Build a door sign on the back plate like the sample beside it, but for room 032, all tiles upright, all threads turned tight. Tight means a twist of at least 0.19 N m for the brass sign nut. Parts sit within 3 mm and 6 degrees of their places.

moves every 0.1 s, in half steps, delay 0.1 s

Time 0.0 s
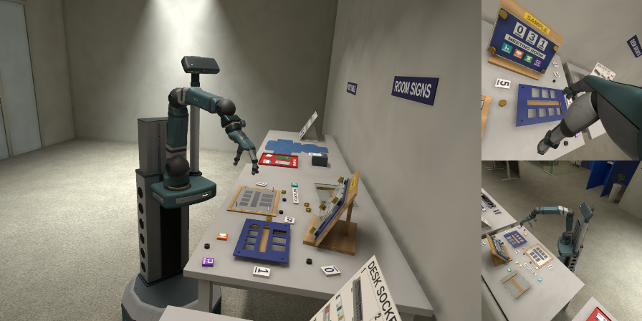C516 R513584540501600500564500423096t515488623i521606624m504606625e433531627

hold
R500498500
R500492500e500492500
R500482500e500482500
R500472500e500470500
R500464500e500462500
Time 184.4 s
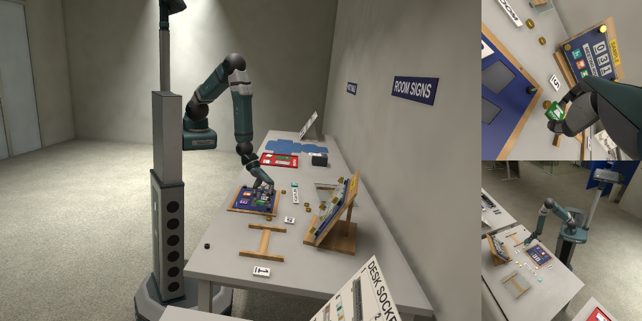C516 R523626553485593466592500460020t516522624i515569625m507544566e489491596

R498498500500502500500 B452503427
R500500502 B457503436
R500500502500500500500 B463502443
R502500502 B470502453
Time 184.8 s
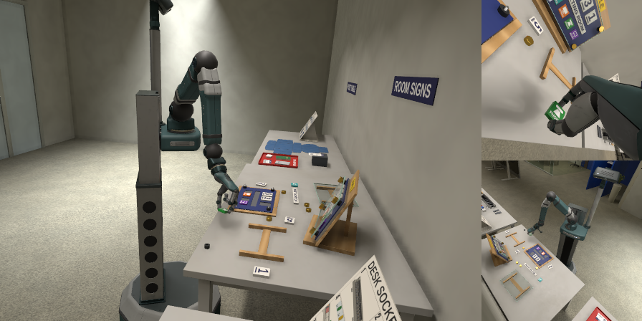C516 R487626532479593470582500443020t516522624i515569625m507544566e462491581

B478501468
B488501482
R504500501
R504500501
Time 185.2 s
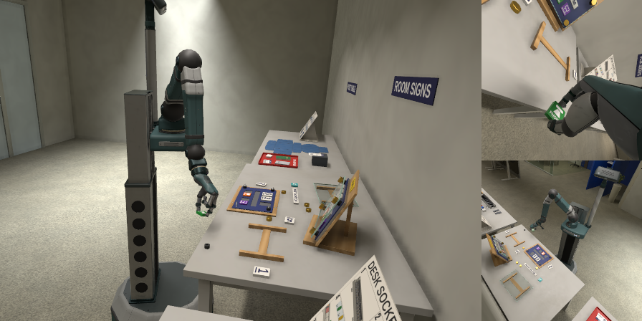C516 R475626527477593471578500438020t516522624i515569625m507544566e453490577

hold
hold
hold
hold
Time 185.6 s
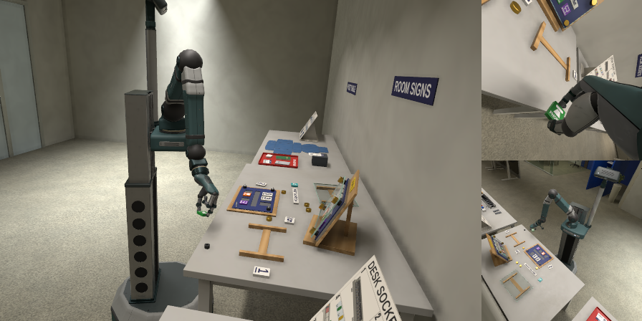C516 R475626527477593471578500438020t516522624i515569625m507544566e453490577

hold
R524502521500494500500 B500500500
R551504544502488498500
R571506567504482499500
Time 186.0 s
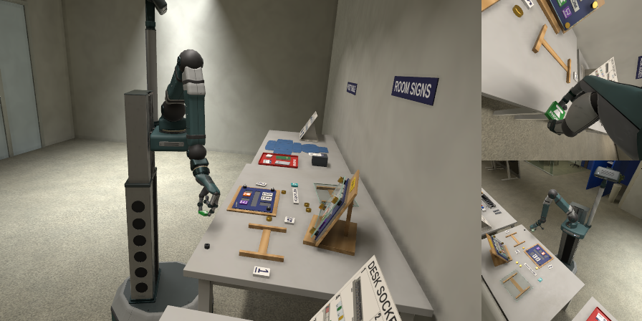C516 R480627531479593471581500441020t516522624i515569625m507544566e456490579

R581506579505480497500
R581508587505478497500
R578508592505476497500t499505500i501494499
R575508598507476497500t499507499i501493498
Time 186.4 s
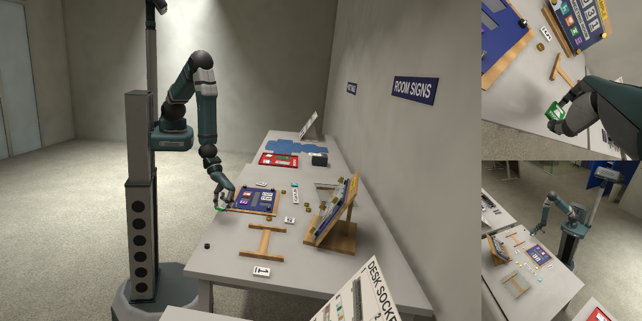C516 R495628548485594471589500454020t515522624i515569625m507544566e466490585

R569508605507476497500t500508499i501492498m500501499
R563508608507476497500t501509498i501492498m500501498
R557508609506476499500t501510498i501491498
R550508611506476499500t501511498i501490498m500500498
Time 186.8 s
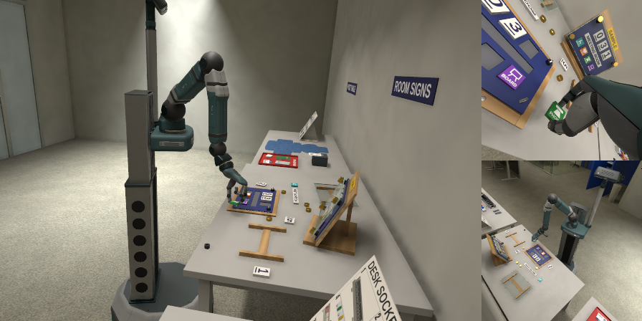C516 R508630568490596473595501470019t515522624i515568625m507545564e476491595

R545510617506474499500
R536510619506474499500t501510498
R529512615506476499500
R519522593506482499500
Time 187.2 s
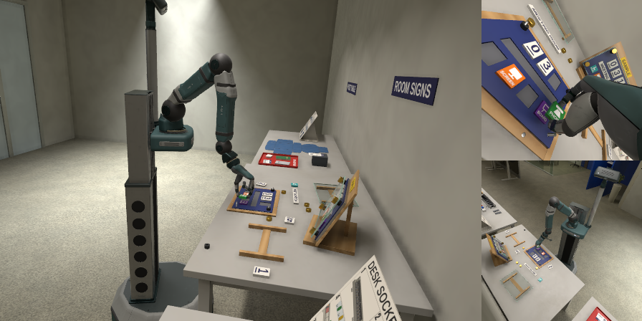C516 R515632591495597475599502487019t515522624i515568625m507545563e484491607

R512530563504488501500
R506522532502494500500
R504510513t501507499i501493499
Rt501504499i501496499m500500501
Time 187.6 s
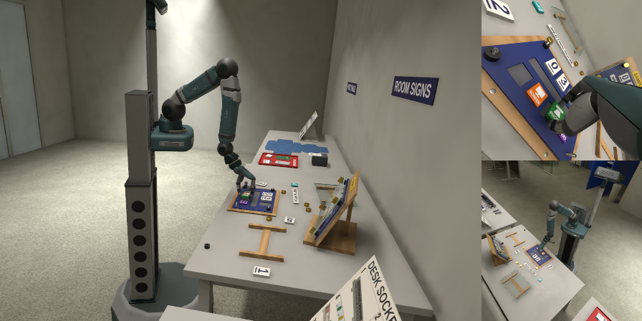C516 R517636599497597476600502493019t515522624i515569625m507545563e489495610

Rm500500502
hold
Rm500499502
R500502500500502498500
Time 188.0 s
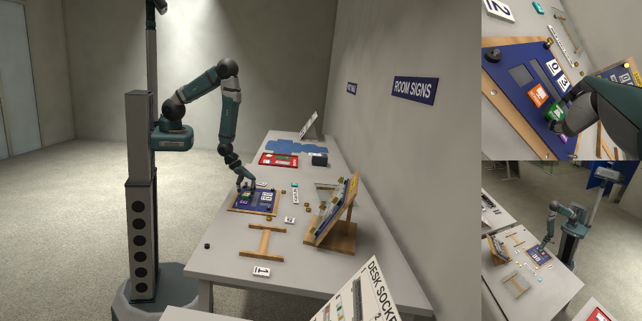C516 R517636600497597477600502493020t515521624i515569625m507544565e489495610

R500504498501504494500
R500508498502506492500
R500512498
R500510500
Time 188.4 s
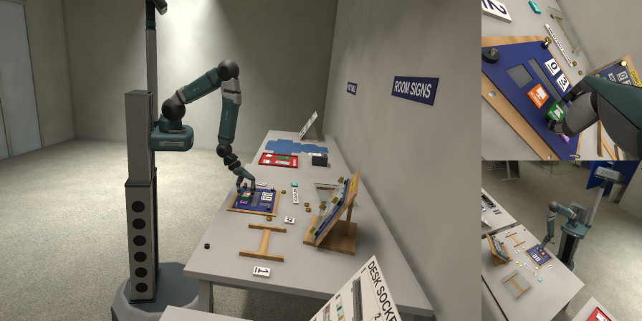C516 R517638599500597477599498490020t515522624i515569625m507544566e491498609

R498506500
R496500501
hold
R498500502502500502500
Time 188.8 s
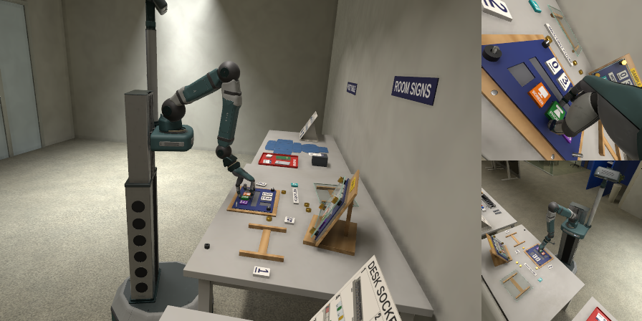C516 R517638600500597477599498490019t515522624i515569625m507544566e491499609

R502500502503500505500
R504500503503500505500
R505500505502498502500
hold
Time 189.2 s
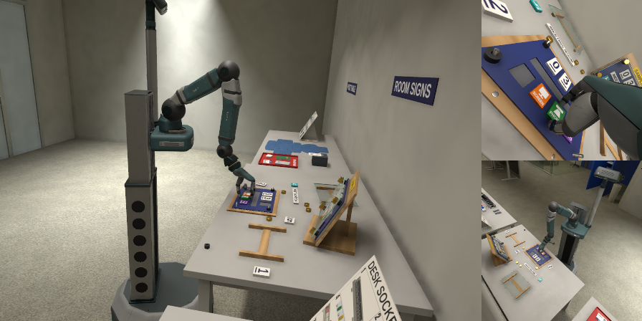C516 R517638600497598479600501490020t515522624i515569625m507544566e491498610

hold
hold
hold
Rt500502500i500498500
Rt500501500i500499500
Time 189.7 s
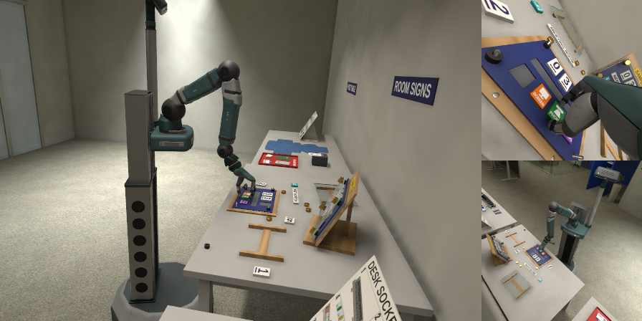C516 R517638600497598479600501491020t515521624i515569625m507544566e491498610

Rt500498500i500502500
Rt500497500i500503500
hold
Rt500499500i500502500
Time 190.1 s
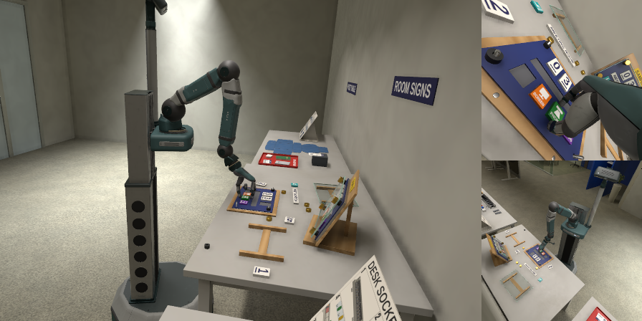C516 R517638600497598479600501491024t515519624i515572625m507544566e491498610

hold
Rt500501500
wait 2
R500490500
R500472500
R500468500i500502500m500500503
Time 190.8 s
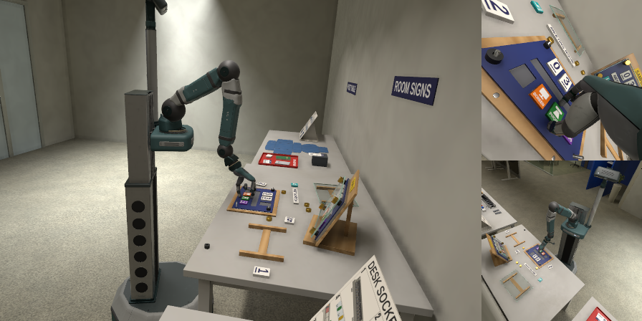C516 R517637600497598479600501491024t515519624i515573625m507544566e489495611

R500480500t500499500m500500505
Ri500502500m500500506
Rm500500505
hold
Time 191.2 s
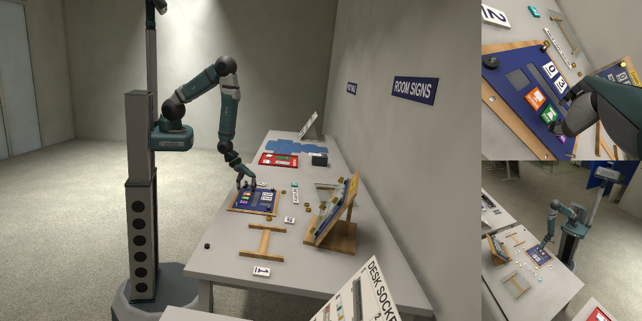C516 R517634600497598479600501491025t515519624i515575625m507543572e488493611

R508500512504502499500t500489500i500511500
R523502531511508494500
R538504554520512490500m500500501
R549504575527516487500
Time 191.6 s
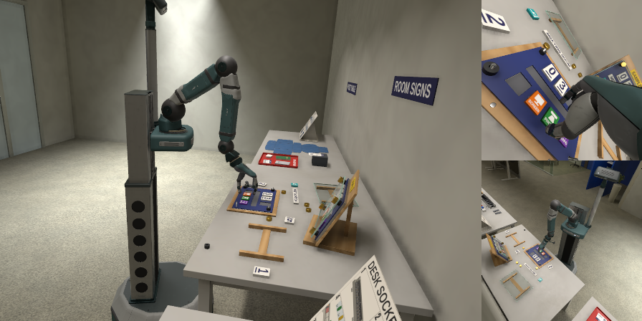C516 R520634605499599484599499487039t515510624i515584625m507543574e489494615

R552504589533518486500
R550506599535520486500
R545506604537518487500
R539506607537516489500
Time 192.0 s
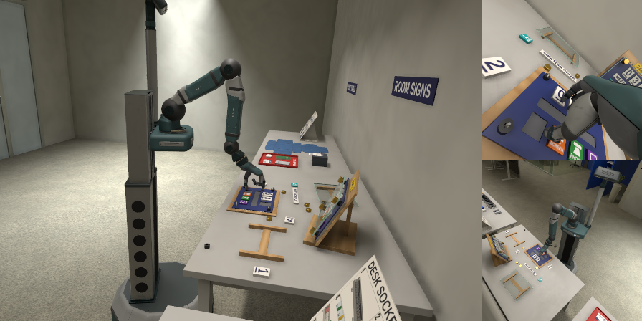C516 R531635623508599507596494474042t515508624i515586625m507543574e494497626

R532506608536516491500
R526508611538514493500
R521506602534512494500
R512504584527510497500
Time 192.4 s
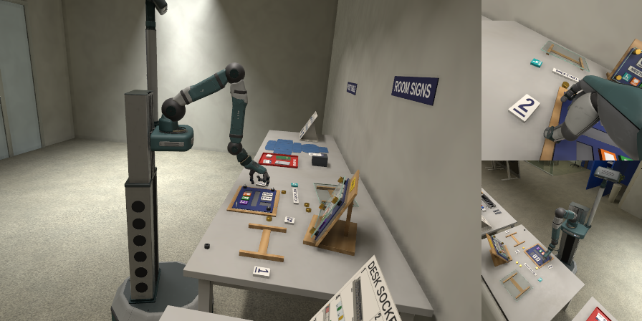C516 R537636646515594530593497462042t515508624i515586625m507543574e498501639

R508502556519506497500
hold
hold
hold
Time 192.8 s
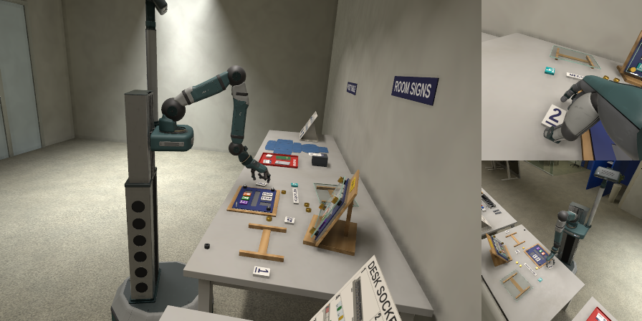C516 R539637655518590540591500459042t515508624i515586625m507543574e498503643

R500520502502500500500t500501500i500499500
R502536502
R502530500
R502512498500500500500
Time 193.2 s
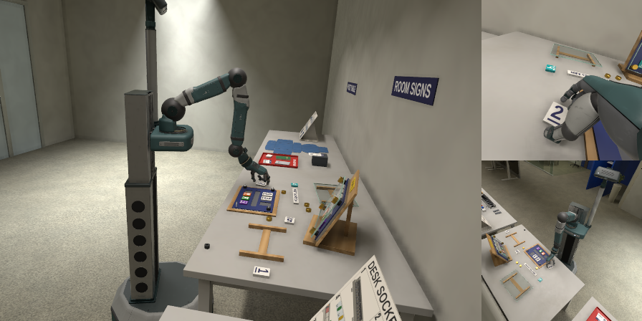C516 R539641656518590540591500459041t515508624i515585625m507543574e501507644

hold
hold
Rt500506500i500495500
hold
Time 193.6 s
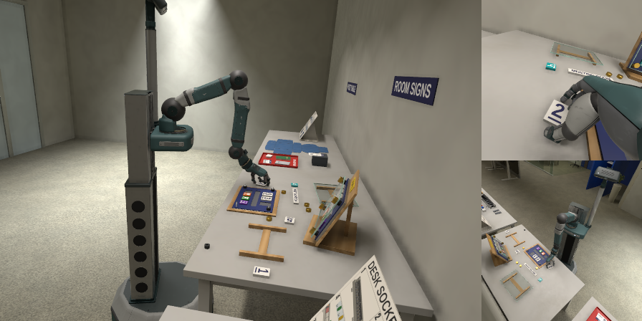C516 R539642656518590540591500459040t515508624i515584625m507543574e501508643

Ri500495500
Rt500504500i500495500
Ri500495500
Rt500503500i500495500
Rt500503500i500495500
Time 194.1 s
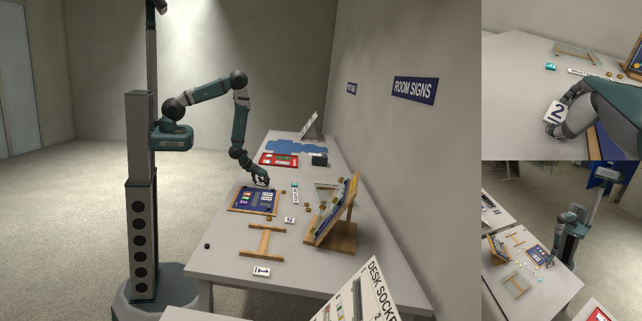C516 R539642655518590540591500458030t516515624i515578625m507543574e501508643

Rt500501500i500498500
Rt500505500i501494500m500500498
Rt500509499i501491499m500500497
R500500500500498502500t500510499i501490499m500500497
R502500502489488504500t500511499i500489499m500500497
R503498505480476508500t500511499i500489498m500500497
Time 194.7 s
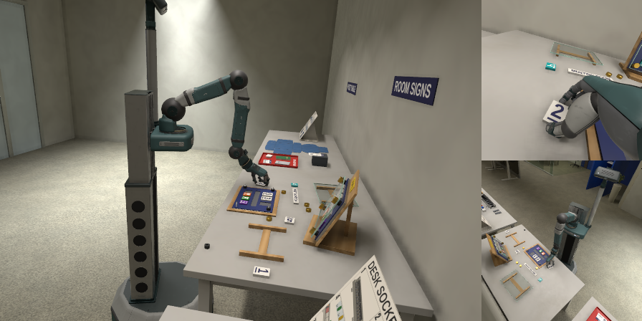C516 R539642655517590539591501459029t515516624i516577626m507544571e501507643

R503498507469464510500m500500497
R505498507464456509500m500500497
R503498507462450507500
R503500507463450503500m500500497
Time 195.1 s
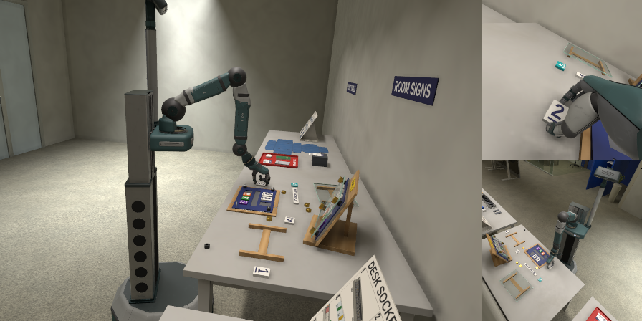C516 R539642656503598521599500485028t516516624i515576625m507544568e498503645

R500500508464448499500
R500500508464448497500m500500497
R498500508465448493500
R497502506465450489500
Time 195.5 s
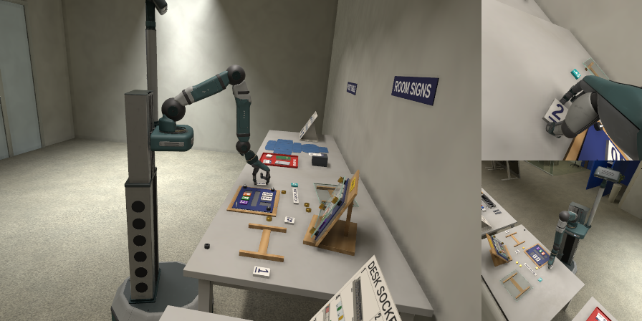C516 R539641656501600495598500521028t516516624i515576625m507544564e497502647

R497502506472456488500m500501499
R497502506477466492500
R498502502487482495500
R498498500
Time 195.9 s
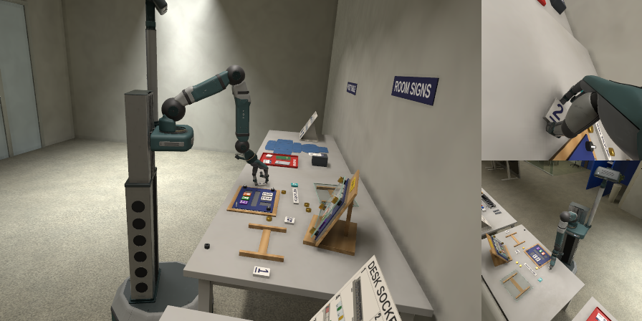C516 R539641657511597478588500548029t516516624i515576625m507545563e497502649

R500472500
R501446494
R508432467502510500500
R516438436502520500500
